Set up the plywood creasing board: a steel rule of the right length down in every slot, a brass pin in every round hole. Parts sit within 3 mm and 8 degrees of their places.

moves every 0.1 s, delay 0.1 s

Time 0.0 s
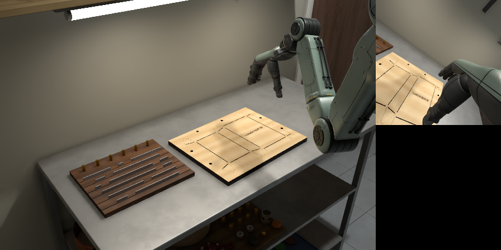C531 R568646558500600500444500583115t519487648i527625649m505626650r484626645e598641468

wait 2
Ri501500500m501500500r500488501
Ri502500500m502500500r500451492
Ri503500500m502500500r502430465
Rm502500500r503441438
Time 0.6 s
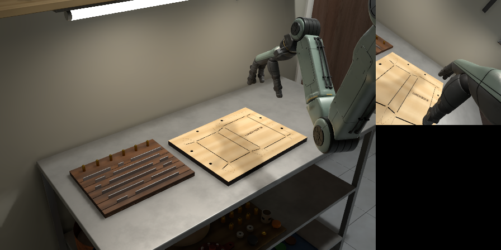C531 R568646558500600500445500583115t519487648i529625649m507626650r483575635e598641468

Rr504473445
hold
Rr500500491
Ri500499500
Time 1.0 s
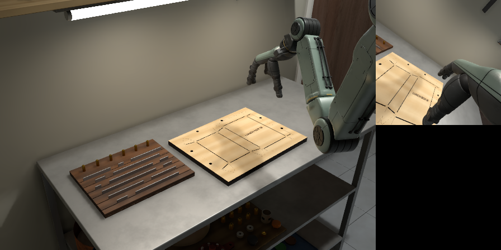C531 R568646558500600500445500583115t519487647i530625649m508626650r487548580e598641468

R496501498t500504501i500494501m500496500
R489503496t500507501i500491501m500493500
R482505493t500510501i500489500m500490500
R476507491t500510500i500490500m500490500
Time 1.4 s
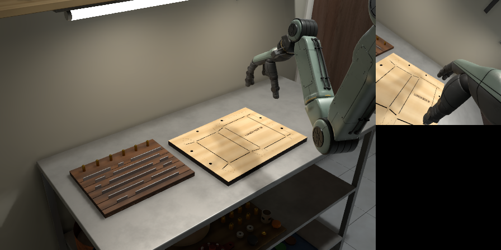C531 R563647557500600500445500583103t520494649i530615650m508619650r487548580e597641466

R469509488500499500500t500510500i500490500m500489500
R463511486t500510500i500490500m500489500
R458512484t500511500i500489500m500489500
R453514482t500511500i501489500m500489500
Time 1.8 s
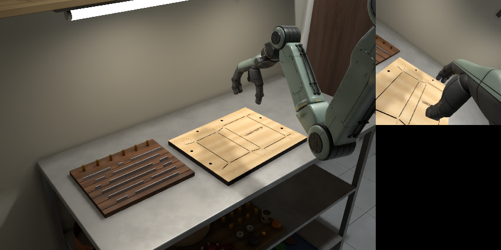C531 R547652551500600500444501583077t520507649i530601650m508605650r487548580e593642462

R449515480500499501500t500511500i501489500m500489500
R447515480t500510500i500489500m500489500
R448515480501499500500t500510500i500489500m500489500
R448515480t500509500i500489500m500489500
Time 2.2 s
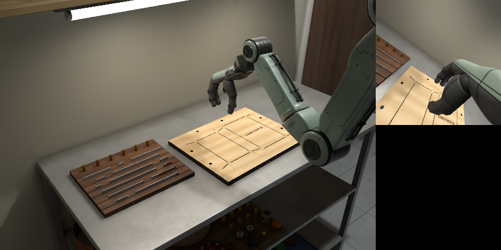C531 R524659543501600500443501582050t520520649i531587650m508590650r487548580e587642458

R448515480500499501500t500509500i500489500m500489500
R447515481500498501500t500510500i500494500m500490500
R447515481t500510500i500494500m500495500
R447515480t500510500i500496500m500495500
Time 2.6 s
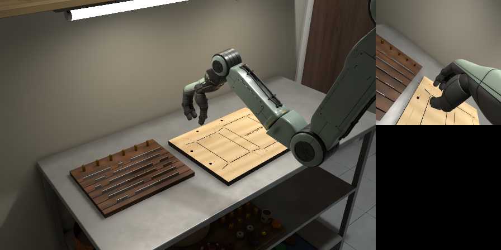C531 R500666535501600500442501581027t520532649i531577650m508578650r487548580e578641457

R448515480500499501500t500504500m500496500
R448515481m500499500
R448515481500499501500t500507498i499496499m500496499r500500499
R447515480t500502500i500499500m500499500r500500501
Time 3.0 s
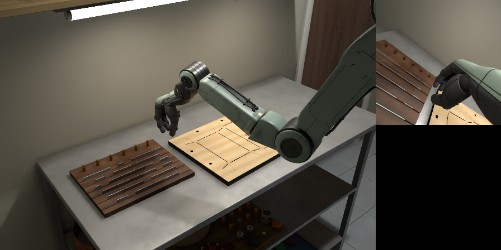C531 R477673526501600500441501580017t520538649i531573650m508575650r487548579e567637458

R448515480t500504499i500498499m500497499r500500499
R449514481500499501500t500498501i500502500m501500500r500500501
R452513483
R457511485m500501501
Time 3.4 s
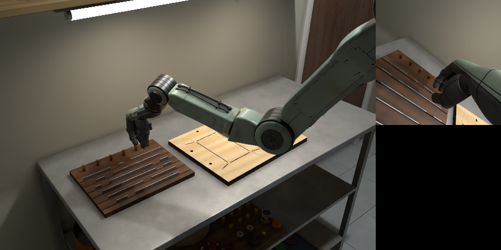C531 R454679518501600499440501580015t520539649i530573650m509573649r487548580e552629459

R466512488501499502500
R475515491
R485517495500500501500
R493515499
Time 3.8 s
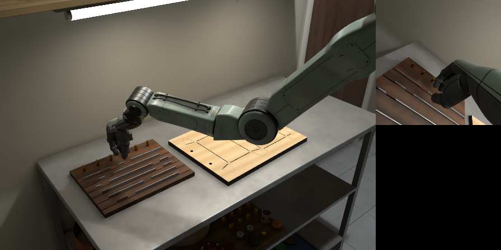C531 R442686514501600500439500579016t520538649i530574650m508574650r487548580e543623459

R498511501
hold
hold
hold
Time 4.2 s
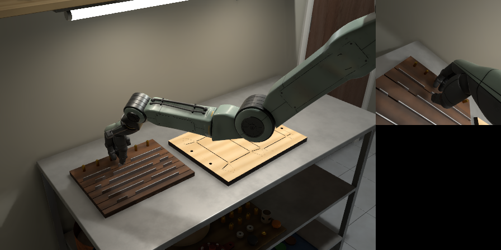C531 R441689514500600500439500579016t520538649i530574650m508574650r487548580e542622459

hold
R501507502
R501513503
R501513503
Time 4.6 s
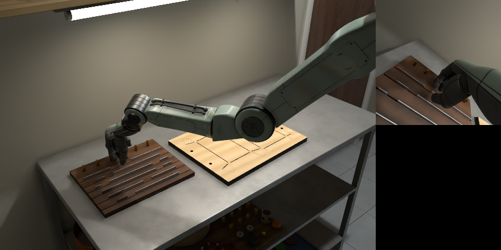C531 R442692514500600500439500579016t520538649i530574650m508574650r487548580e542622460

R500510502
R500506501
hold
hold
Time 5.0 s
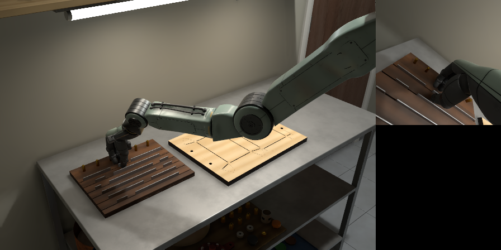C531 R442694515500600500439500579017t520538649i530574650m508574650r487548580e541621460

Rt500505499i500497500m500496499
R501502500t500506499i500496500m500494499
Rt500506500i500496500
Rt500504500i500495500m500496500
Rt500504500i500496500m500496500
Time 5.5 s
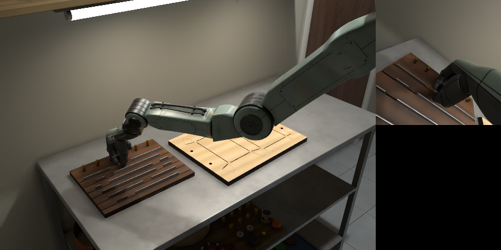C531 R442694515500600500439500579008t519542649i530570650m508568649r487548580e541621460

Rt500506499i500495500m500496500
Rt500506500i500495500m500496500
Rt500505500i500495500m500497500
Rt500502499i500499500m500500499r500500499
